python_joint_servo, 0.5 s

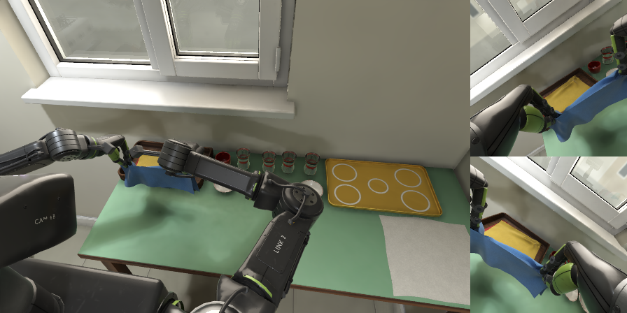R joints 77 23 -73 109 -139 89 -103, 510 -2 180, 9 12 -99, 99 5 10, 0, tips 13 37 122, 23 45 124, 4 50 122, -10 43 56, -22 42 51. L joints 78 57 -73 118 54 -70 63, 511 189 181, 9 -13 -99, -99 5 -10, 0, tips 13 -39 125, 23 -45 124, 7 -49 126, -10 -43 56, -22 -42 51. Torso joints 377. Base. Camera -33 -280 819, 68 15 -71, 17 -98 -5
right.servo_j([1.338, 0.405, -1.280, 1.901, -2.421, 1.550, -1.802])
right.gripper.move(0.000)
right.move_thumb(0.013, 0.037, 0.122)
right.move_index(0.023, 0.045, 0.124)
right.move_middle(0.004, 0.050, 0.122)
right.move_ring(-0.010, 0.043, 0.056)
right.move_little(-0.022, 0.042, 0.051)
left.servo_j([1.354, 0.995, -1.278, 2.065, 0.939, -1.226, 1.094])
left.gripper.move(0.000)
left.move_thumb(0.013, -0.039, 0.125)
left.move_index(0.023, -0.045, 0.124)
left.move_middle(0.007, -0.049, 0.126)
left.move_ring(-0.010, -0.043, 0.056)
left.move_little(-0.022, -0.042, 0.051)
torso.move(0.377)
base.move(0.000, 0.000, 0.000)

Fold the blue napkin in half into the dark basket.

right.servo_j([1.369, 0.241, -1.305, 1.751, -2.444, 1.552, -1.782])
right.move_thumb(0.018, 0.061, 0.112)
right.move_index(0.018, 0.033, 0.118)
right.move_middle(0.005, 0.042, 0.118)
left.servo_j([1.392, 1.119, -1.311, 2.000, 1.043, -1.109, 0.944])
left.move_thumb(0.020, -0.074, 0.108)
left.move_index(0.018, -0.033, 0.118)
left.move_middle(0.004, -0.032, 0.116)
left.move_little(-0.021, -0.041, 0.051)
torso.move(0.373)
